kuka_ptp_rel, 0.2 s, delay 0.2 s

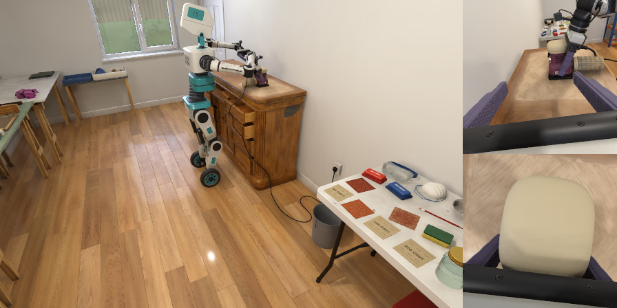R joints 76 34 -71 100 -118 92 60, 552 -139 977, 37 1 -93, 1 -100 -1, 98. L joints 103 48 -115 69 -1 61 -93, 593 151 1124, 16 -94 -31, -99 -17 -1, 128. Torso joints 386. Base. Camera -571 -2288 1669, 30 80 -52, 93 -37 -4

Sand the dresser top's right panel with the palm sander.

R: PTP_REL {A1 0.29, A2 -1.22, A3 -0.07, A4 -3.13, A5 -0.11, A6 -0.81, A7 -1.71}
R: GRIP(87.8)
L: PTP_REL {A1 -0.03, A2 -0.05, A3 0.00, A4 -0.09, A5 0.02, A6 0.04, A7 -0.01}
